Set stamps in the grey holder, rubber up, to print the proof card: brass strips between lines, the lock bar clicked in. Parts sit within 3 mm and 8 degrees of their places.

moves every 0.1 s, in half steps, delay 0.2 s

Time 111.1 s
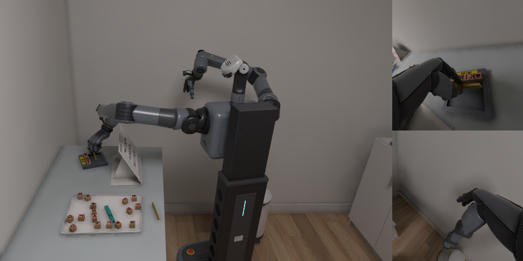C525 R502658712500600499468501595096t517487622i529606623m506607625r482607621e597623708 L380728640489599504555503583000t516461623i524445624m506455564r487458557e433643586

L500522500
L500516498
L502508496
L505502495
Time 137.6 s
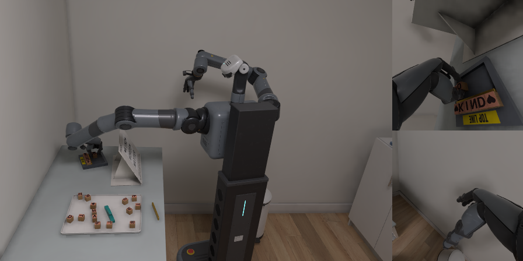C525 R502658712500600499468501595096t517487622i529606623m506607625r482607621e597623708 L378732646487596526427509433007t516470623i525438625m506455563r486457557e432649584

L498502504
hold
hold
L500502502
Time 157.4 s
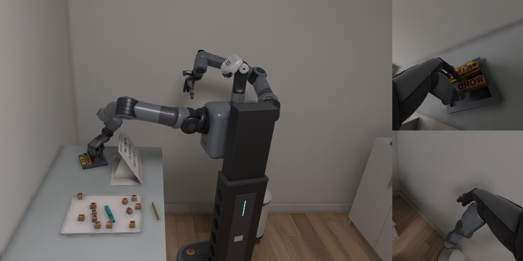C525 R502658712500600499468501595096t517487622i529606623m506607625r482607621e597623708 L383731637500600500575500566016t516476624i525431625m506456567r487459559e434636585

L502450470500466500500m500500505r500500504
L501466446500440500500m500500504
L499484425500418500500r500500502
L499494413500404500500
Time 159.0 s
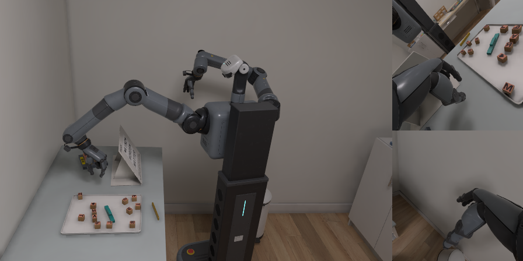C525 R502658713500600499468501595096t517487622i529606623m506607625r482607621e597623708 L405720575500600500400500491018t516477624i526430625m506456575r487460567e445615583

L602508422502400498500
L593516429502408498500
L569522446500430500500
L545522465500456500500
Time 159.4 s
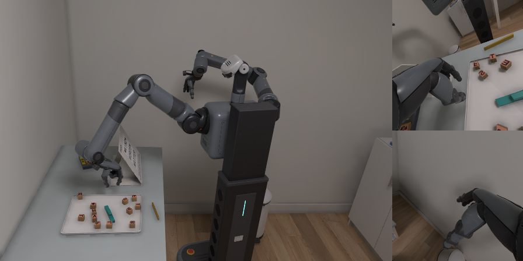C525 R502658712500600499468501595096t517487622i529606623m506607625r482607621e597623708 L426721558500600500433500426018t516477624i526430625m506456575r487460567e449609582

L522514485500480500500
hold
L500500500498500500500
L500500500
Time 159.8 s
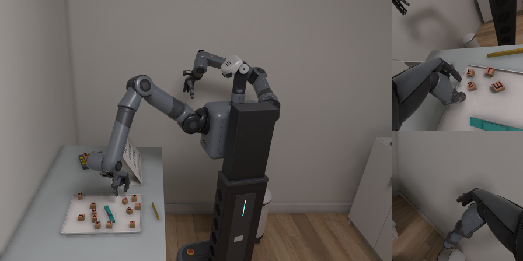C525 R502658712500600499468501595096t517487622i529606623m506607625r482607621e597623708 L432724553500600500449500414018t516477624i526430625m506456575r487460567e449610580

L500500500500500500500
L502500500
L506504499
L512512499
L518520498
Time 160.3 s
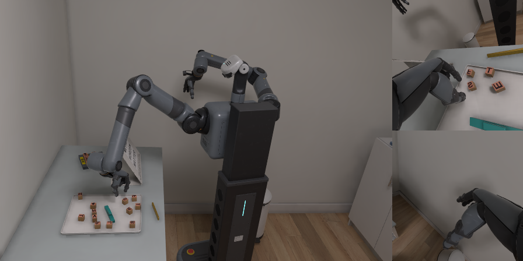C525 R502658712500600499468501595096t517487622i529606623m506607625r482607621e597623708 L432724553500600500449500414018t516477624i526430625m506456575r487460567e449610580

L523526497500498500500
L518530498
L510528499t500496500i499504500
L502522498t500494500i499506500
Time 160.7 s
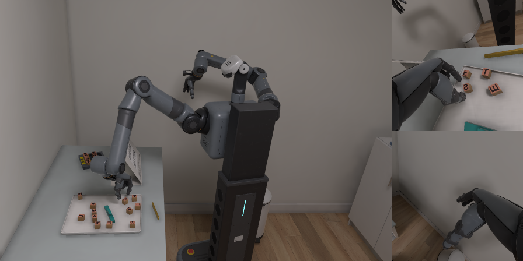C525 R502658712500600499468501595096t517487622i529606623m506607625r482607621e597623708 L436729553500600500450500413018t516477624i526430625m506456575r487460567e447613579

L500514500t500494500i499506500
Lt500495500i499506500
Lt501498499i500504499
Lt501494498i500507498m500500498r500500499
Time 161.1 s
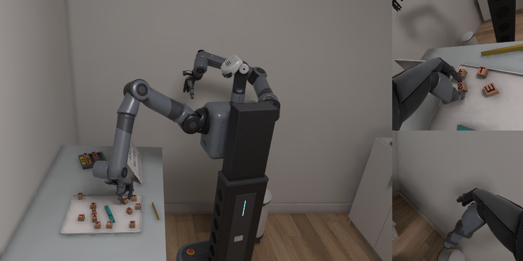C525 R502658712500600499468501595096t517487622i529606623m506607625r482607621e597623708 L437733552500600500450500413009t516472624i525436626m506456575r487460567e446615579

Lt501490497i499510496m500500497r500500497
Lt501489497
Li499510497m500500497r500500497
L500498500t502489497m500500497r500500497
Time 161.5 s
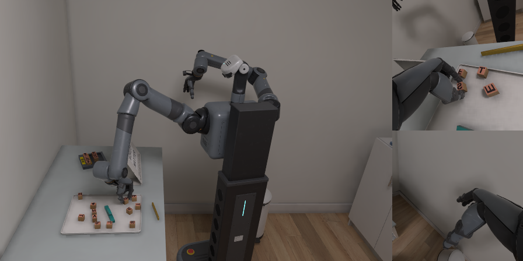C525 R502658712500600499468501595096t517487622i529606623m506607625r482607621e597623708 L437733553500600500450500413007t516471623i525438625m506456573r487460565e446615579

L500488500m500500497r500500497
L500474500t503490498m500500497r500500497
L498454502500502500500
L493440505500510500500m500500497r500500497
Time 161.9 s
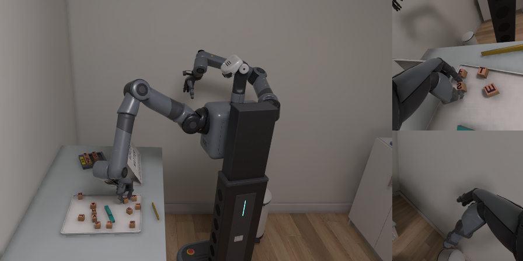C525 R502658712500600499468501595096t517487622i529606623m506607625r482607621e597623708 L437732552500600500450500413007t515470623i525438625m506456569r487460561e447613579

L471446521500530500500
L445462539500554498500m500500497r500499498
L418480558500578498500
L401494570500594498500
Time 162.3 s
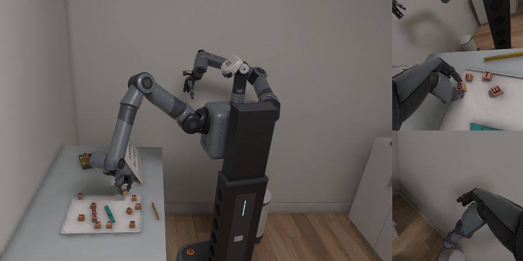C525 R502658712500600499468501595096t517487622i529606623m506607625r482607621e597623708 L433721556499600500437499422007t516470623i525438625m506456566r487460558e451606583

L392502575500602500500m500499498r500499499
L392502577500602500500
L394500578500602500500
L398500576500602500500
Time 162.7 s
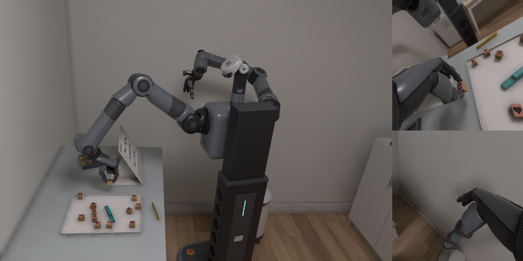C525 R502658712500600499468501595096t517487622i529606623m506607625r482607621e597623708 L409719573500600500400500491007t516470623i525438625m506455563r487458557e446612584

L408500577500602502500
L424500579500602502500
L451500583500602502500
L477500586500602502500
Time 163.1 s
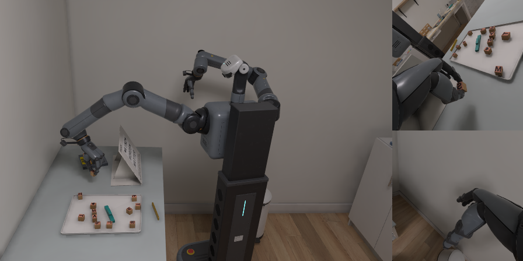C525 R502658712500600499468501595096t517487622i529606623m506607625r482607621e597623708 L391719588500600501416500554007t516470623i525438625m506455563r487458557e439624584

L493500590500604500500
L499500591500604500500
L501502591500604502500
L499504589500604502500
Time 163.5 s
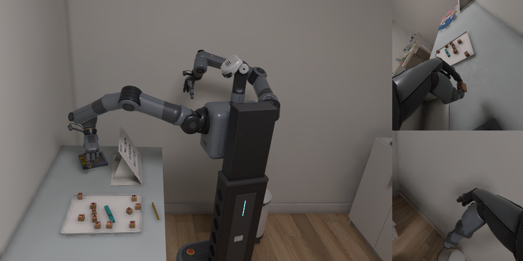C525 R502658712500600499468501595096t517487622i529606623m506607625r482607621e597623708 L385719606501600501477499597007t516470623i525438625m506455563r487458557e438625585

L500510585500600500500
L500518579500592500500
L503524559500570500500
L503524539500546500500
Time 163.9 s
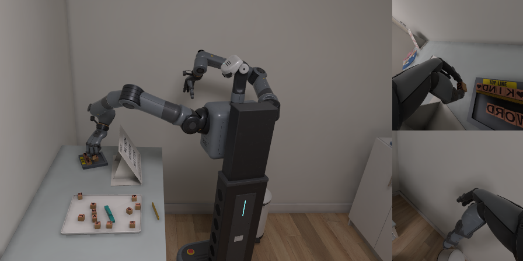C525 R502658712500600499468501595096t517487622i529606623m506607625r482607621e597623708 L385721625501600500549499587007t516470623i525438625m506455563r487458557e439624585

L502518518500522500500
hold
hold
hold
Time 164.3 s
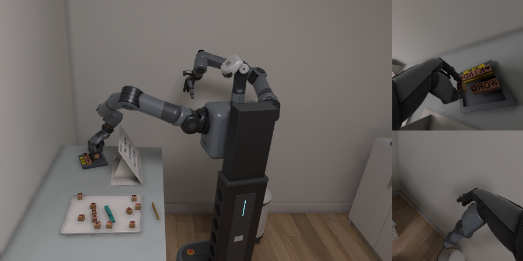C525 R502658712500600499468501595096t517487622i529606623m506607625r482607621e597623708 L385725632501600500572500569007t516470623i525438625m506455563r487458557e438626585

hold
hold
L502506500502502502500
L504514502501504504500
L504520500
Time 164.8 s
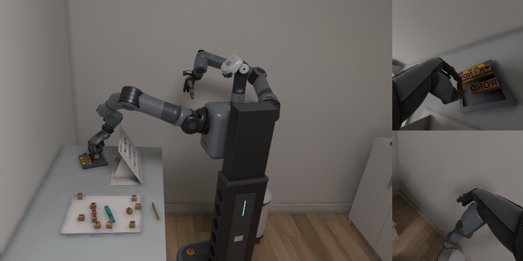C525 R502658712500600499468501595096t517487622i529606623m506607625r482607621e597623708 L385725632500600500573500569007t516470623i525438625m506455563r487458557e438625585

L502522500
L500526500
L500526500
L500520502
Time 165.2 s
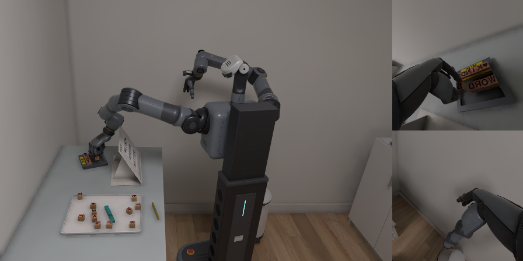C525 R502658712500600499468501595096t517487622i529606623m506607625r482607621e597623708 L386729632499600501573500568007t516470623i525438625m506455563r487458557e437629585

L500510504
L499504506
L497502506
L497502506
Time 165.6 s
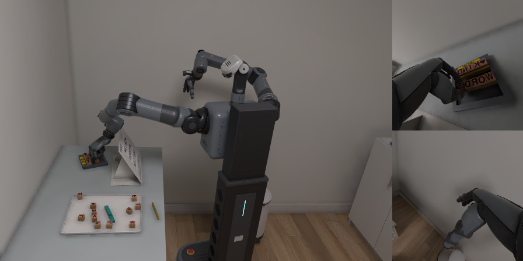C525 R502658712500600499468501595096t517487622i529606623m506607625r482607621e597623708 L385733632499600501573500568007t516470623i525438625m506455563r487458557e435633584

hold
L500500500
hold
hold
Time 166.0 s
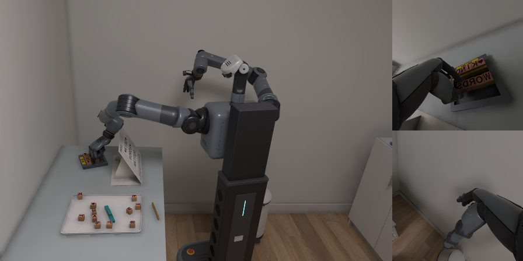C525 R502658712500600499468501595096t517487622i529606623m506607625r482607621e597623708 L385733633499600501573500568007t516470623i525438625m506455563r487458557e435634584

Lt502495499i500506498
L500498500t501500500i500501500
Lt500501500i500499500
Lt500502500i500498500
Lt500502500i500498500
L500498500t500503500i500497500
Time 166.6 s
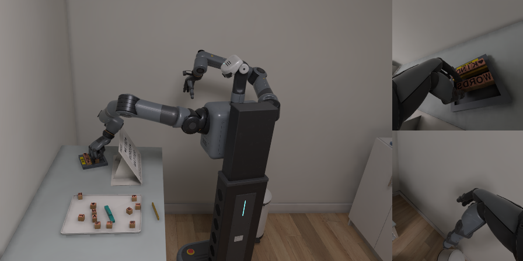C525 R502658712500600499468501595096t517487622i529606623m506607625r482607621e597623708 L385733633499600501573500568010t516472624i525436625m506455563r487458557e435634585

L500492500t500504500i500495500m500501504r500501504
L500482500t501503500m500502507r500502506
L502462498m500501508r500502506
L503446490500492500500m500500507r500501506
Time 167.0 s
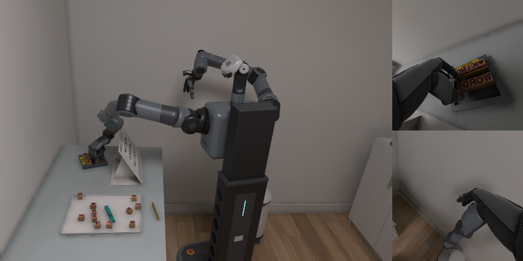C525 R502658712500600499468501595096t517487622i529606623m506607625r482607621e597623708 L385732633499600501573500568015t516475624i525432625m506456565r487459559e436632585

L508448467500472500500m500500505r500500504
L514462439500450500500m500500503
L517478409500426498500m500500502
L520492388500408498500r500500501
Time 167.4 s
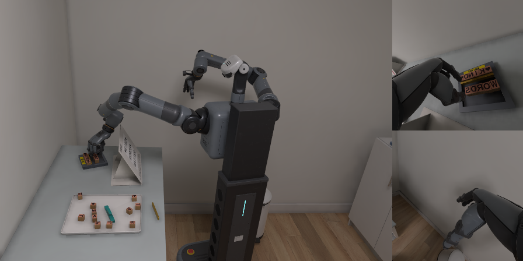C525 R502658713500600499468501595096t517487622i529606623m506607625r482607621e597623708 L386722629498600501563501577016t517476624i526431625m506457574r487460566e440621586

L523498380500402498500
L523498376500400498500
L525498376502398498500
L525500378502398498500
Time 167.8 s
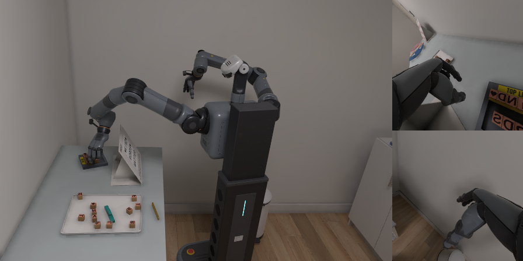C525 R502658712500600499468501595096t517487622i529606623m506607625r482607621e597623708 L390720605499600500502500600016t517476624i526431625m506456575r487460567e443615586

L523498378500398498500
L523500378500398498500
L525500378500400498500
L525500380500402498500
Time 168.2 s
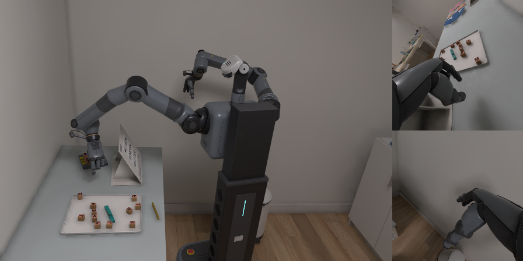C525 R502658712500600499468501595096t517487622i529606623m506607625r482607621e597623708 L395720579499600500433499574016t517476624i526431625m506456575r487460567e444615584

L524508384500404498500
L521518394500412500500
L514522421500434502500
L508520451500458502500
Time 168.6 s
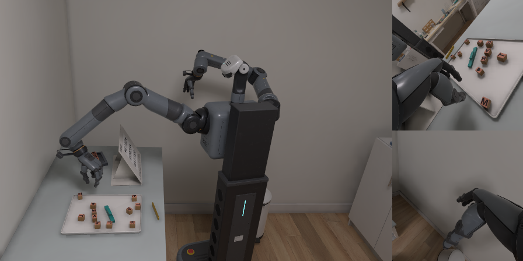C525 R502658712500600499468501595096t517487622i529606623m506607625r482607621e597623708 L401721554501600500401501511016t517476624i526431625m506456575r487460567e441622580

L505512476500480500500
L503504494
hold
hold
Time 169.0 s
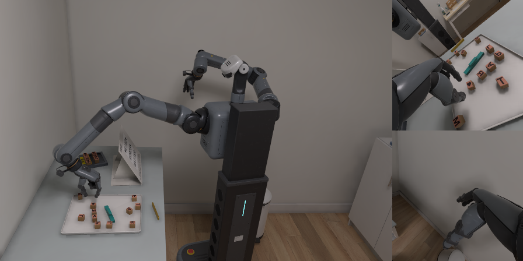C525 R502658712500600499468501595096t517487622i529606623m506607625r482607621e597623708 L402724544500600500401500483016t517476624i526431625m506456575r487460567e440627578

L504506497
L509512491
L516520486
L516526484
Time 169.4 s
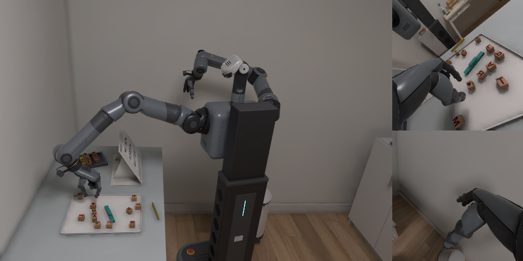C525 R502658712500600499468501595096t517487622i529606623m506607625r482607621e597623708 L403726544500600500401500484016t517476624i526431625m506456575r487460567e439627578

L511530489
L507528495t500497500i500504500
L502522496t500495500i499506500
L500514498i499506500
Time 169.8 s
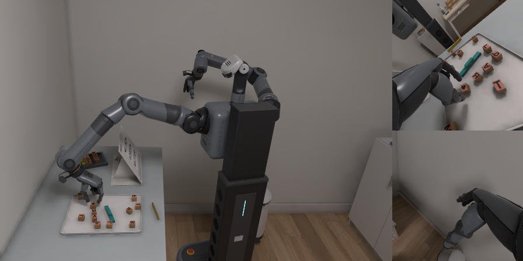C525 R502658712500600499468501595096t517487622i529606623m506607625r482607621e597623708 L405731542500600500401500484016t517476624i526431625m506456575r487460567e439630577

Lt500496500i499506500
Lt500496500
Lt501498500i500504499
Lt501494498i500507497m500500498r500500498
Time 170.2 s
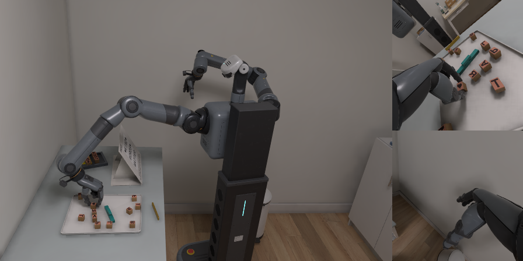C525 R502658712500600499468501595096t517487622i529606623m506607625r482607621e597623708 L406734541500600500401500484009t517472624i525437626m506456575r487460567e438632576

Lt501490497i499511496m500500497r500500497
hold
L500498500t501489497m500500497r500500497
L500488500t502490498i499510497m500500497r500500497
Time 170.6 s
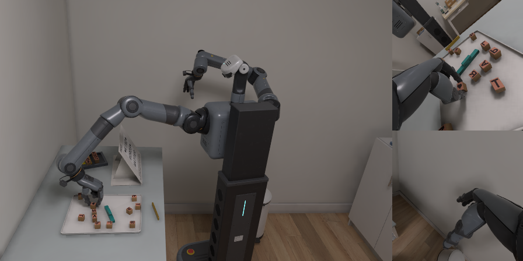C525 R502658712500600499468501595096t517487622i529606623m506607625r482607621e597623708 L406734541500600500401500484007t516471623i525439625m506456573r487460565e438632576

L502476500t503490498m500500497
L502456502m500500497r500500497
L499440508500506500500
L494444532500526500500m500500497r500500497
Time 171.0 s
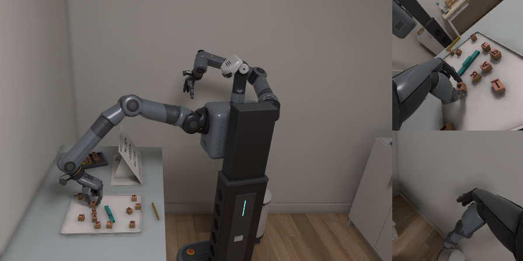C525 R502658712500600499468501595096t517487622i529606623m506607625r482607621e597623708 L406730541500600500401500484007t516471623i525438625m506456569r487460561e439628577

L489460559500548500500
L481478586500572500500m500500497r500499498
L477492606500590498500
L474500616500598498500
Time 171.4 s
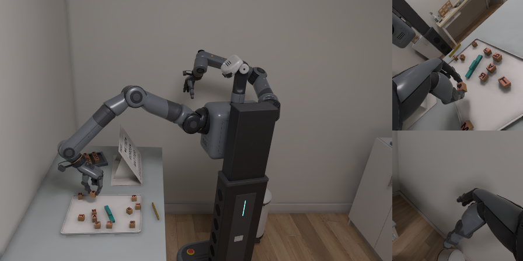C525 R502658712500600499468501595096t517487622i529606623m506607625r482607621e597623708 L404720550500600500400500509007t516471623i525438625m506456566r487460558e443617581

L473500620500600500500m500499498r500499499
L473500618500600500500
L475500618500600500500
L473500618500598500500
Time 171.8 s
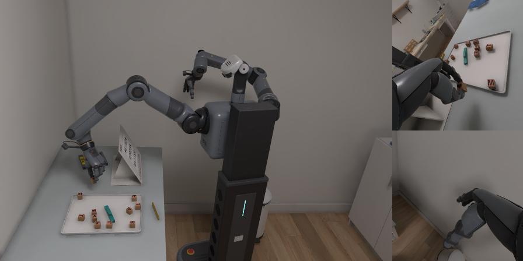C525 R502658712500600499468501595096t517487622i529606623m506607625r482607621e597623708 L398720578500600500439500579007t516471623i525438625m506455563r487458557e446612585

L473500618500598500500
L476500616500598500500e492508501
L476502616500598502500
L476510614500596502500
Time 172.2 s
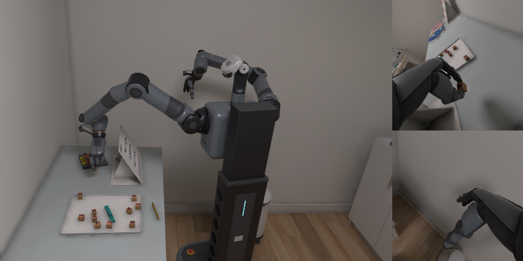C525 R502658712500600499468501595096t517487622i529606623m506607625r482607621e597623708 L393720600501600500499500600008t516471623i525438625m506455563r487458557e445612587

L479520604500588500500
L484524577500566500500
L490524547502542502500
L496516520502520502500
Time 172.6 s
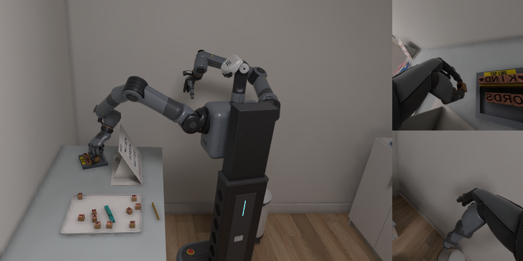C525 R502658713500600499468501595096t517487622i529606623m506607625r482607621e597623708 L388723625501600500566500575008t516471623i525438625m506455563r487458557e441618587

hold
L500500498500500500500
hold
hold
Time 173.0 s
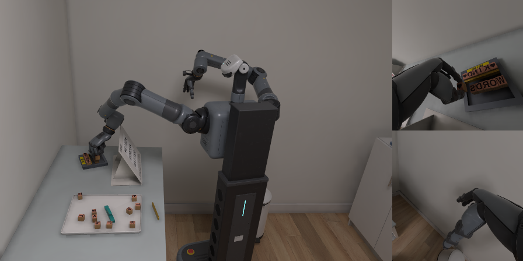C525 R502658712500600499468501595096t517487622i529606623m506607625r482607621e597623708 L387725628500600500572500569008t516471623i525438625m506455563r487458557e440620586

L502508498502502500500
L504514499506506501500
L502518496511504505500
L503518494513502508500
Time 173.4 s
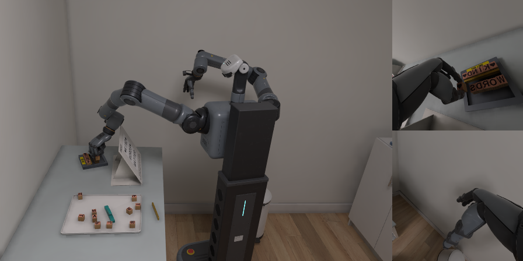C525 R502658712500600499468501595096t517487622i529606623m506607625r482607621e597623708 L387726628500600502574499568008t516471623i525438625m506455563r487458557e440619587

L505516495513500506500
L502512498512500503500
L500506502506500503500t504490497r500499500
L497504506
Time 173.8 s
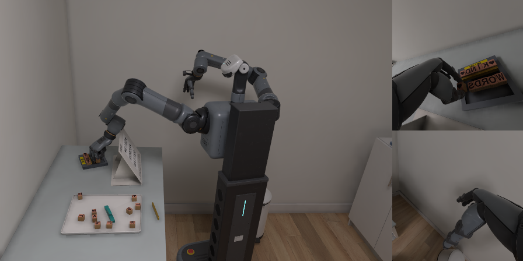C525 R502658712500600499468501595096t517487622i529606623m506607625r482607621e597623708 L388730627496599511574496567008t516471623i525438625m506455563r487458557e442617587

L497502506
L497502506
L498502504498500500500
L498504502496500498500
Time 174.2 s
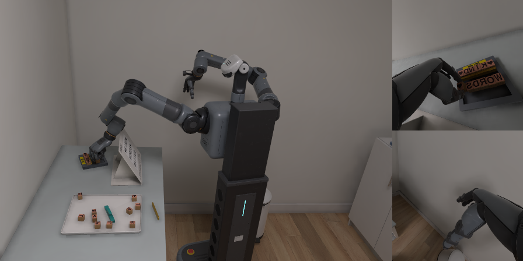C525 R502658712500600499468501595096t517487622i529606623m506607625r482607621e597623708 L387730628495599512574496567008t517471623i525438625m506455563r486457557e441619587

L500506502494500497500
L500510504492500497500
L498510504491500495500
L498510504491500495500
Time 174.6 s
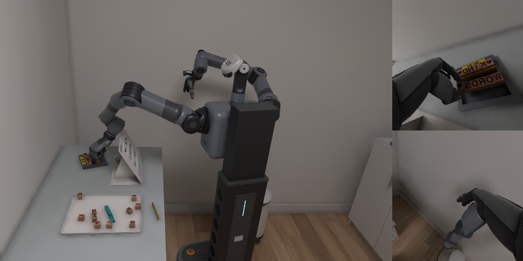C525 R502658712500600499468501595096t517487622i529606623m506607625r482607621e597623708 L387732629497600508574497567008t517471623i525438625m506455563r486457557e439623586

L500508504492500497500
L500506502494500497500
hold
hold
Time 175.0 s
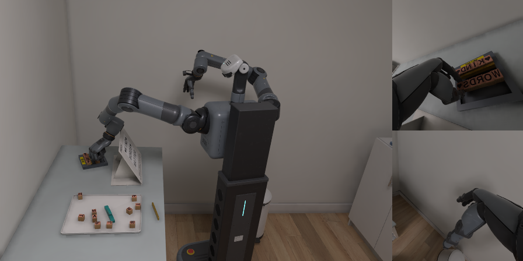C525 R502658712500600499468501595096t517487622i529606623m506607625r482607621e597623708 L387733629501600502574499567008t517471623i525438625m506455563r486457557e437628585

hold
L500500500t501495499i500505498
L500498500t501500500i500501500
Lt500501500i500499500
Lt500502500i500499500
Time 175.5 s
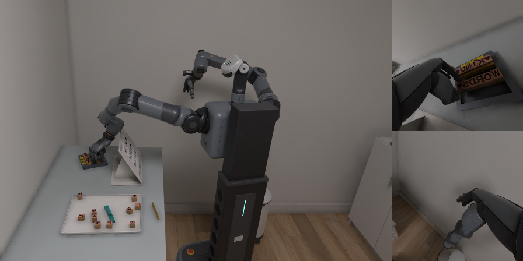C525 R502658712500600499468501595096t517487622i529606623m506607625r482607621e597623708 L387733629500600502574499567008t517471623i525438625m506455563r486457557e437628585

Lt500502500i500498500
L500498500t500503500i500497500
L500490500t500504500i500494500m500501504r500501504
L500478500m500500506r500502506
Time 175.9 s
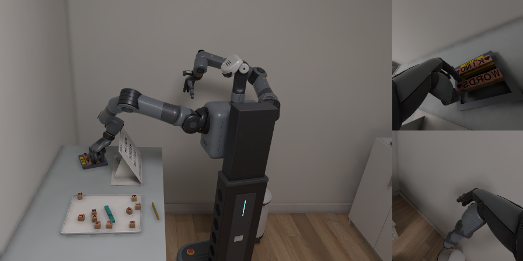C525 R502658712500600499468501595096t517487622i529606623m506607625r482607621e597623708 L387733629500600502574499567012t517474623i525435625m506455563r486457557e437628585

L502458500i500497500m500499507r500502507
L502444500m500500506r500501505
L502450500498498498500m500500505r500501504
L504466500499494496500m500501504
